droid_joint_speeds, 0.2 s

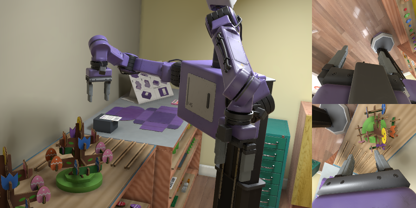R joints 90 63 110 113 44 139 -93, 446 -263 1141, 0 0 -100, 100 2 0, 60. L joints 155 -14 -57 117 52 -75 -47, 332 483 1150, 0 0 -100, 0 -100 0, 94. Torso joints 815. Base. Camera 922 1194 1560, -44 -86 -27, -90 44 6

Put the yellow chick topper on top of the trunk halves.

[-0.01, 0.04, 0.01, 0.03, 0.02, -0.01, 0.00, 0.36, 0.02, -0.02, 0.00, 0.03, 0.00, 0.00, 0.00, 0.00, 0.000, 0.000, 0.000, 0.00]
